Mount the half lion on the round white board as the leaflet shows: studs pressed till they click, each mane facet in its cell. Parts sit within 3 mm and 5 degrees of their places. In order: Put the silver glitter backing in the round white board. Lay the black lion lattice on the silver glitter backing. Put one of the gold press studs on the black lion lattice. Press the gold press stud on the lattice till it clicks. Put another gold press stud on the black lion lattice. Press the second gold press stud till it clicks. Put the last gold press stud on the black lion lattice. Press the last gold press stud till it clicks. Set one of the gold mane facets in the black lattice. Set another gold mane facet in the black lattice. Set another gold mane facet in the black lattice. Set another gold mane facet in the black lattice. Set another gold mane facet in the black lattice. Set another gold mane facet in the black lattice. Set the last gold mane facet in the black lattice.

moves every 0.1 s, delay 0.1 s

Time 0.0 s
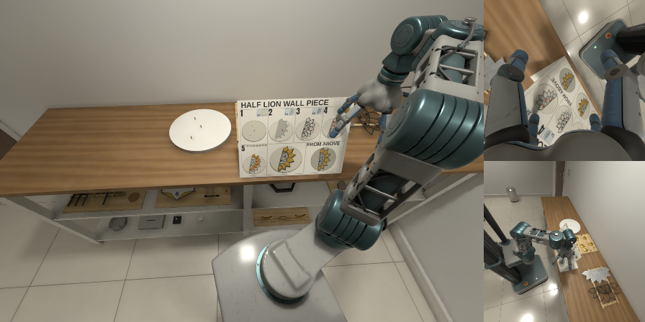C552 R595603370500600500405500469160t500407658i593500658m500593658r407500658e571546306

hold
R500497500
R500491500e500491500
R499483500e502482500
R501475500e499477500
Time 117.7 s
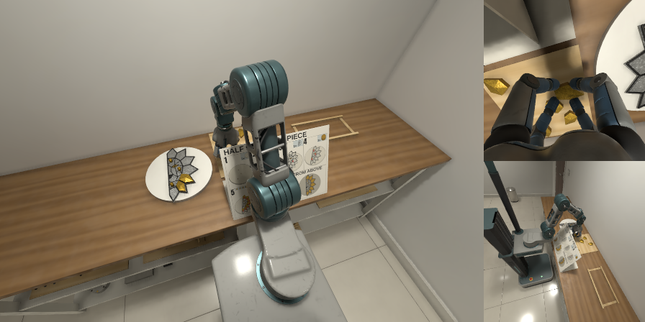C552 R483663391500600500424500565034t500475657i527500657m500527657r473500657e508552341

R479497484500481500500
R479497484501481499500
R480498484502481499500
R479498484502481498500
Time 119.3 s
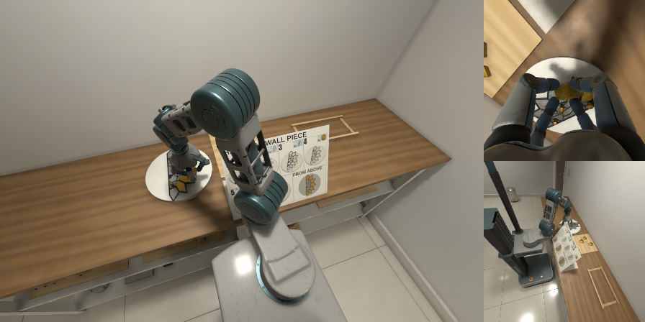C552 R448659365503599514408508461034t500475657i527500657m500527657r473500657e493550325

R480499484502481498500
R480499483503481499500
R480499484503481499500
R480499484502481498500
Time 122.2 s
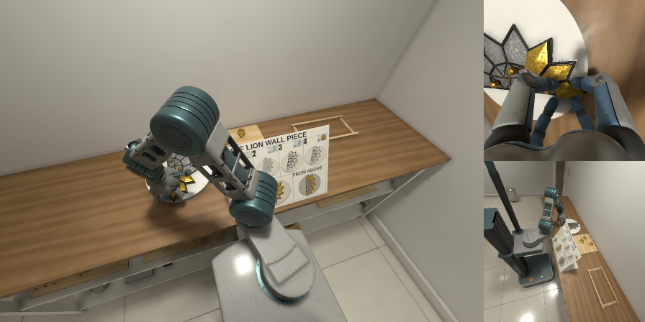C552 R428671349497598521450517415038t500473656i530500657m500530657r470500657e476555319

hold
Rt500496502
R501500501r501500500
R501499501t500496502m500500501
hold
Rt500497501
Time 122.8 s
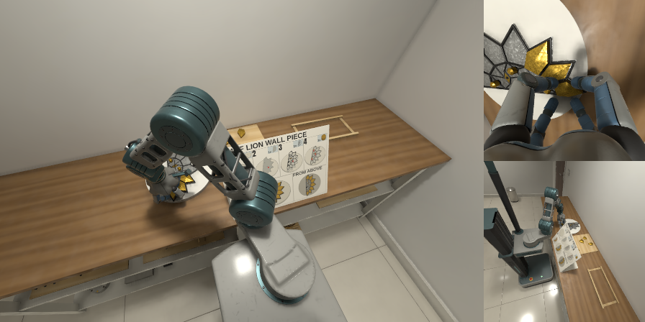C552 R428671349497598521450517415039t500471657i530500657m500530657r470500657e476555319

Rt500497501
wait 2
R501493502
R504486505t500492500i505500500m500505500r495500500
R513483516499501500500t500482499i517500500m500517500r483500500
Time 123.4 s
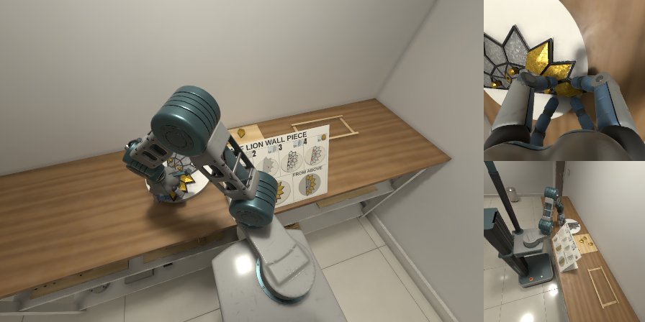C552 R429670349497598521450517415042t500469658i530500657m500530657r470500657e477554319

R523486527498503500500t500481499i521500500m500521500r479500500
R530491537497504500500r483500500
R534494542497504500500
R535495544497504500500
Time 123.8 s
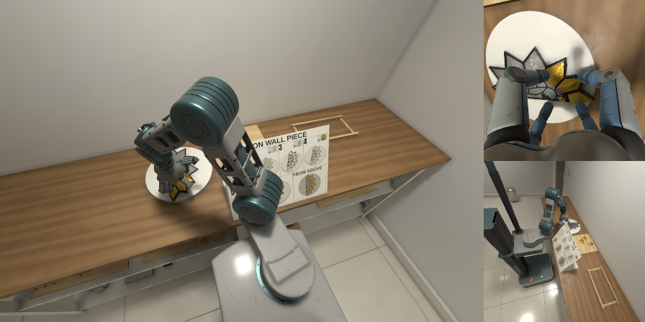C552 R437664359498598519447515416079t500450657i548500658m500548658r452500658e486552323

R537495544497504500500
R536496543497504500500
R536496544497504500500
R536497544497504500500
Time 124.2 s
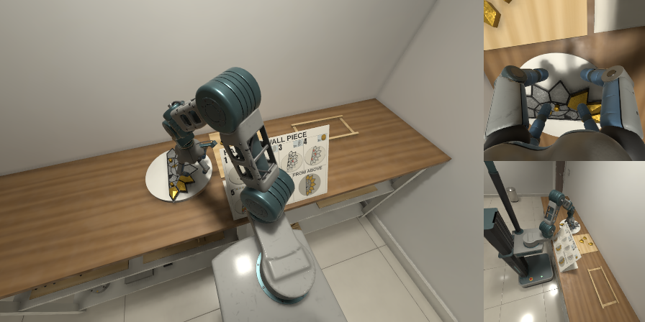C552 R452662378499599514443511419084t500448657i552500658m500551658r449500657e495552332

R536498544497504500500
R535498543497504500500
R536498543497504500500
R536499543497504500500
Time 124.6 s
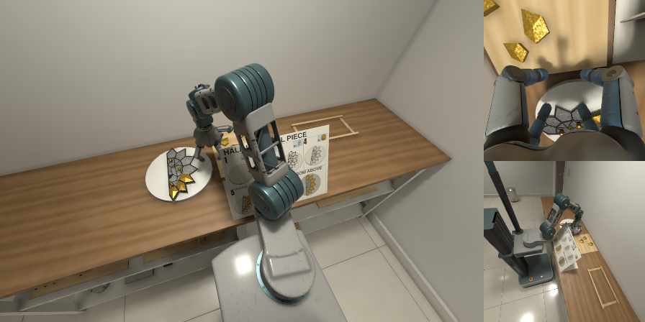C552 R466661396500600510438507422084t500448657i552500658m500551658r449500657e502555343

R536500544497504500500
R536500544498504500500
R536500543498504500500
R536500543498504500500
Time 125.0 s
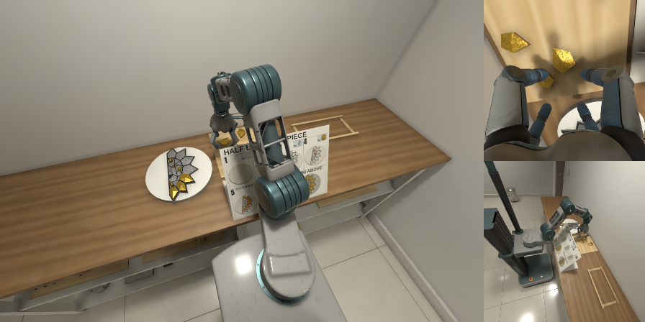C552 R481661414500600505434504425084t500448657i552500658m500551658r449500657e509560354

R535501543498504500500
R530502538498503500500
R525503530498503500500
R516506519
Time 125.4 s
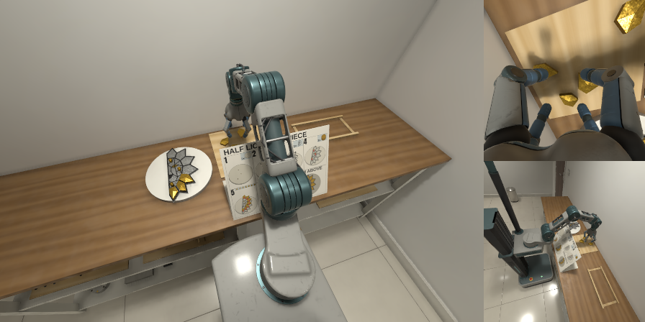C552 R496661431500600501430501428084t500448657i552500658m500551658r449500657e514570366

R508509509
R502508503
R500504501
hold
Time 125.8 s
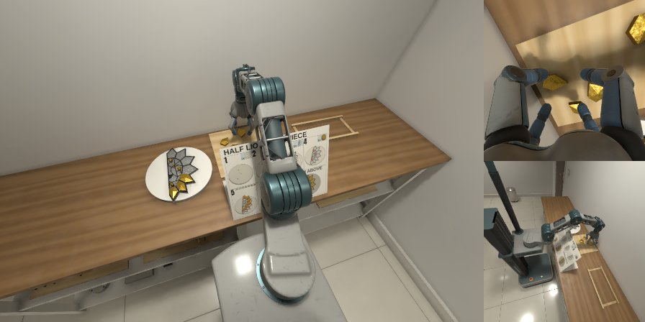C552 R500664437500600500429500430084t500448657i552500658m500551658r449500657e516576370

hold
hold
R500509500
R501517501
R502524501
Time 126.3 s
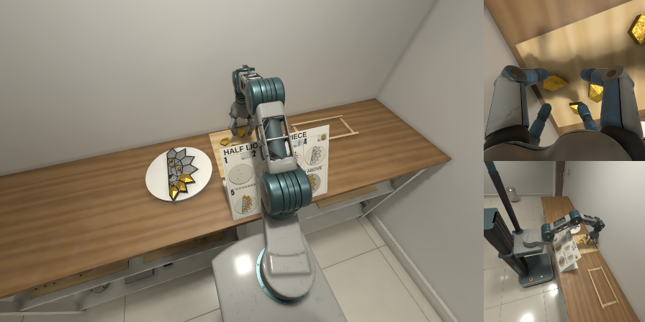C552 R500665437500600500429500430084t500448657i552500658m500551658r449500657e516576371

R502525501
R504521499
R506514498
R510506497
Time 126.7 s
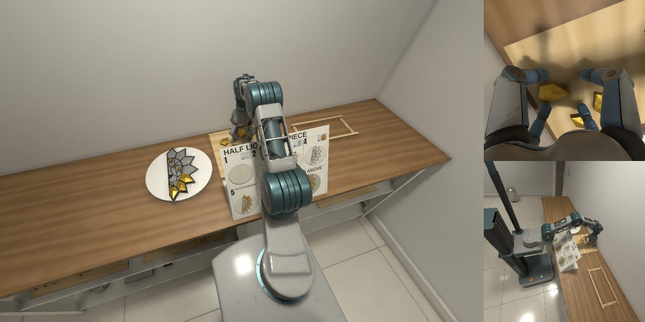C552 R501676437500600500429500430084t500448657i552500658m500551658r449500657e516580373

R512500495
R509491497
R504484498
R501482500
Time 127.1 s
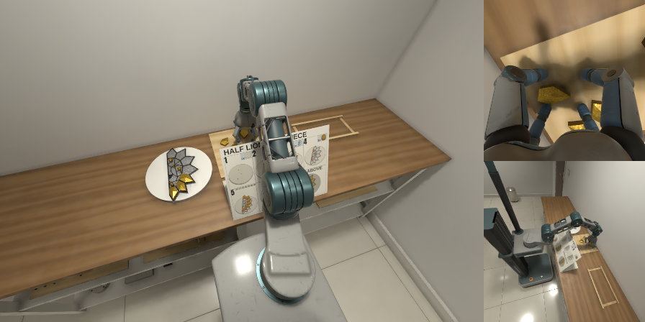C552 R505676436500600500429500430084t500448657i552500658m500551658r449500657e518578372

R501485499
R501491500
hold
hold
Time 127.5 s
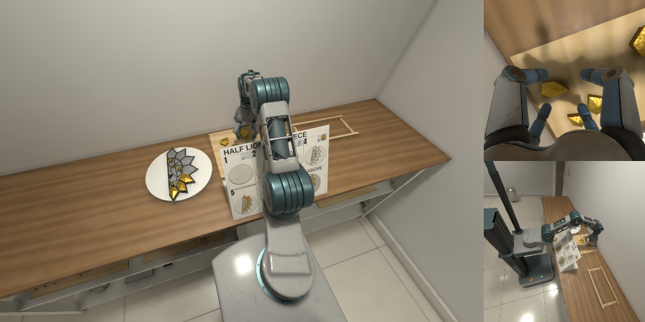C552 R505670436500600500429500430084t500448657i552500658m500551658r449500657e519575371

hold
hold
R500500501t500512500i488500500m500488500r512500500
R499500502
R499501504t500512500i488500500m500488500r512500500
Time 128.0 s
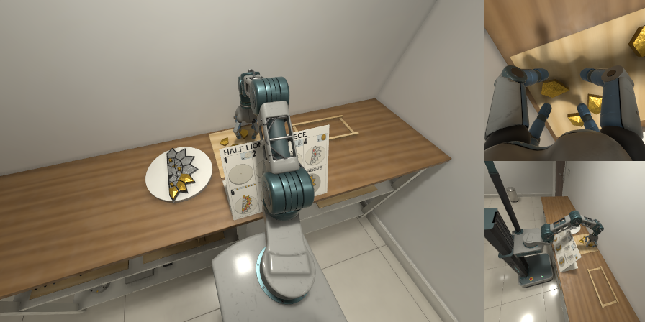C552 R505670436500600500429500430080t500450657i550500658m500550658r450500658e519576371

R498501505500499500500t500502499i497500499m500497499r503500499
R498501505t500504499i494500498m500494498r506500498
R498501506t500501500i498500500m500498500r501500500
R498502506t500504500i494500499m500494499r506500499
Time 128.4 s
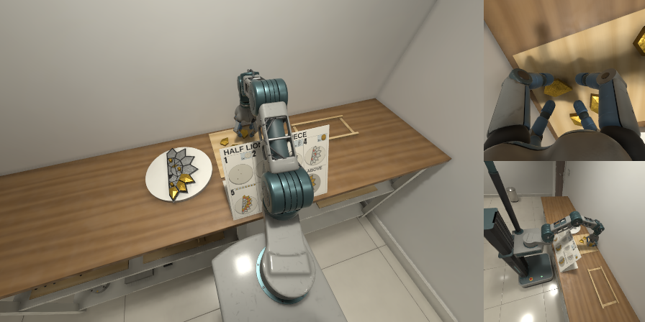C552 R505670438500600500430500429059t500461657i540500657m500539657r461500657e518577372

R498501507500499500500
R498501507t500500501i499500500m500500501r500500501
R498501507t500502500i496500500m500497500r503500500
R498501506t500501500i500500501m500500501r500500501
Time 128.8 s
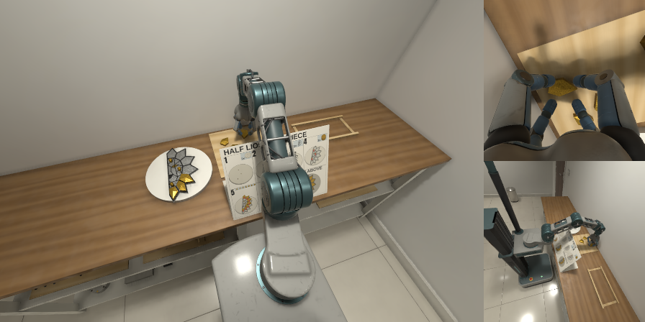C552 R504671440500600500430500428051t500464657i535500656m500534656r466500656e518581374

R498502505500499500500t500504499i496500499m500496499r504500499
R498507505t500500501i502500501m500501501r499500501
R499513504t500500501
R499515503
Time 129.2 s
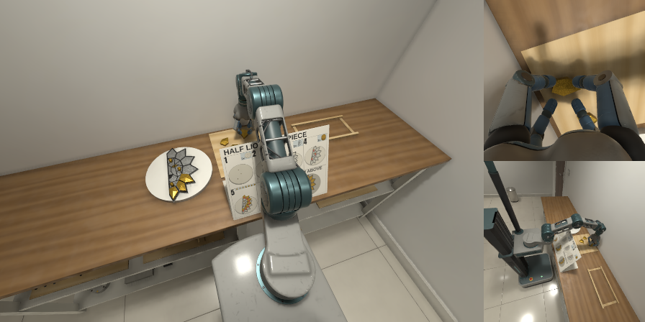C552 R503671442500600500431500428048t500466657i533500656m500533657r467500657e517584376

R500513501
Rm500501500
hold
R500500500
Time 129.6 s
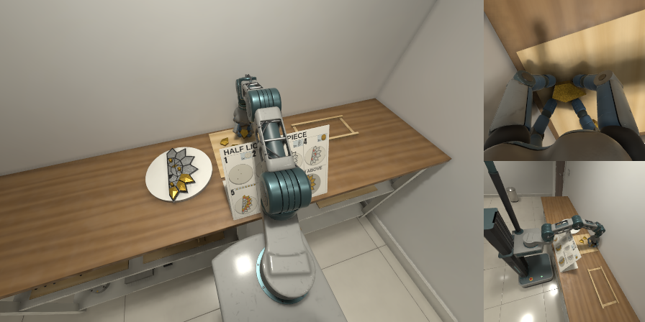C552 R503677443500600500431500428050t500465658i535500657m500535658r465500658e516587377

Rt500506500i495500500m500494500r506500500
Rm500494500
Ri495500500
Rt500502499i497500499m500497499r503500499
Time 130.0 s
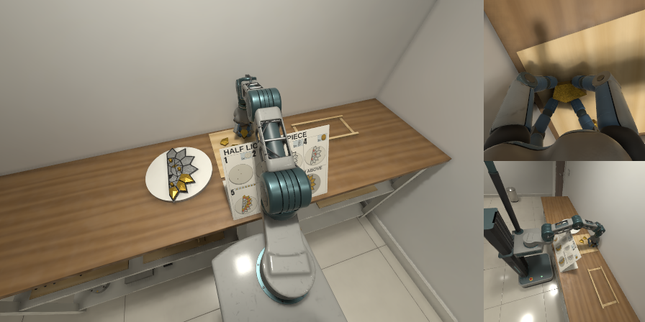C552 R503677443500600500431500428043t500469658i532500658m500532658r469500658e516587377

Rt500504498i495500498m500494498r505500498
hold
Rm500495498
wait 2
R499492499
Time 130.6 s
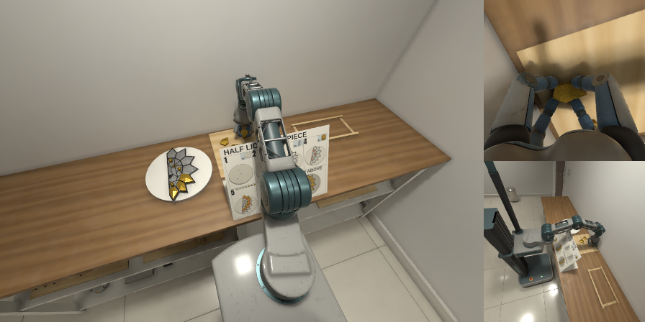C552 R503677443500600500431500428042t500470657i531500657m500531658r470500657e516587377

R497484498500501500500
R494482497500506500500
R491486495500511500500
R489491494500516500500
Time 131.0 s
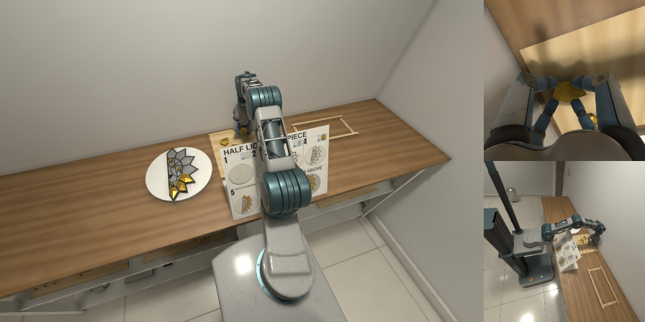C552 R502672443500600500428500430042t500470657i531500657m500531658r470500657e516584376

R487493493500518500500
R486495492500519500500
R485496492500519500500
R484496491499519500500
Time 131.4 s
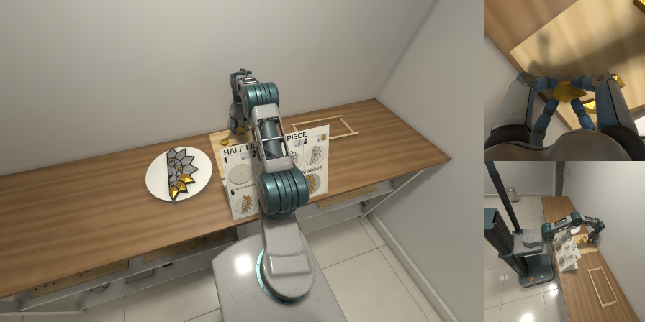C552 R497669440500600500413500450042t500470657i531500657m500531658r470500657e513581373

R484496492499520500500
R485497491500520500500
R485496491500519500500
R484495491500519500500
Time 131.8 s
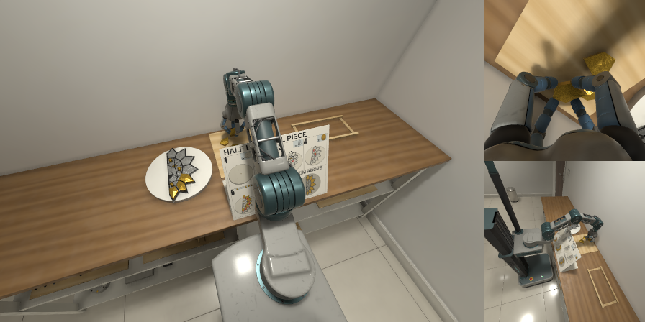C552 R490668436500600500403500477042t500470657i531500657m500531658r470500657e509578371

R485496491500519500500
R485497492500519500500
R485496492500519501500
R484496491500520501500
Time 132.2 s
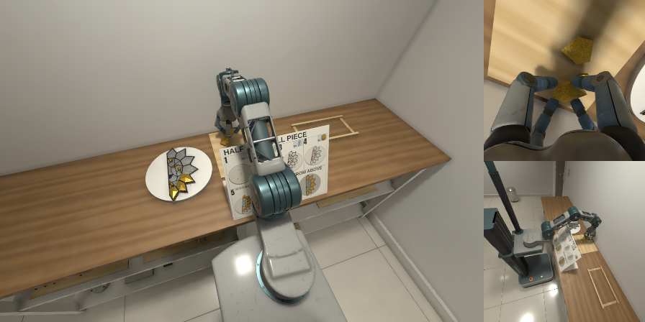C552 R485666433500600500400500501042t500470657i531500657m500531658r470500657e505575368

R485496491500520500500
R485497491499519500500
R485497492499519500500
R485496492500519500500
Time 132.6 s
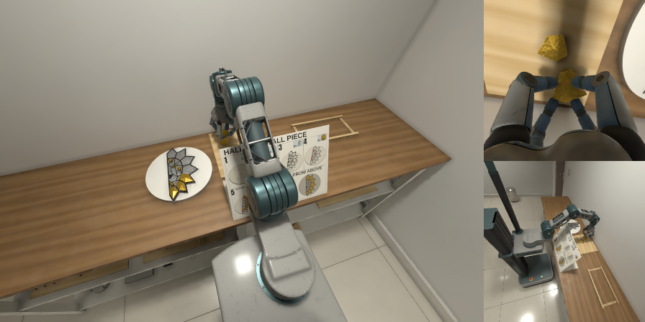C552 R477665429500600500406500533042t500470657i531500657m500531658r470500657e501573366

R484496491500519500500
R484497491500519500500
R485498492500520500500
R485497492500520500500
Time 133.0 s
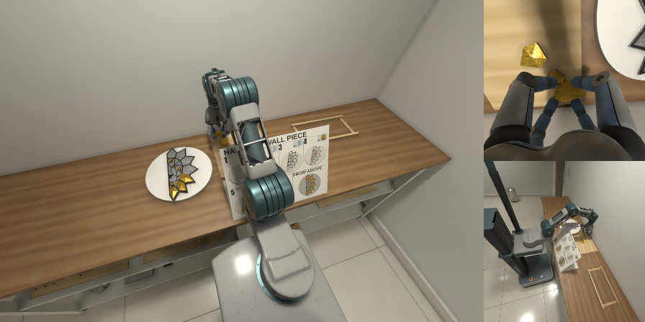C552 R471663426500600500416500555042t500470657i531500657m500531658r470500657e497572363

R484497491500519500500
R484498491500519500500
R485498492500519500500
R485498492499519500500
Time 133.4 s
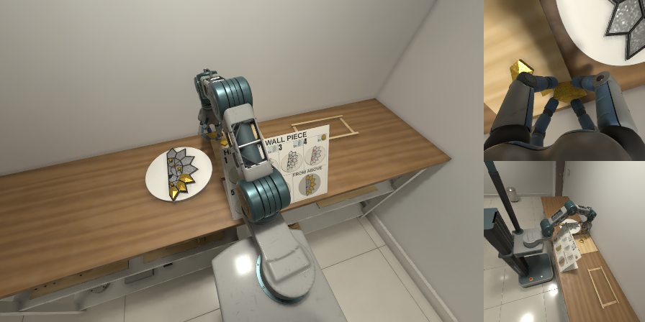C552 R464662421500600500438500579042t500470657i531500657m500531658r470500657e492571360

R485498492499520500500
R484498491500520500500
R485498491500519500500
R485498491500519500500
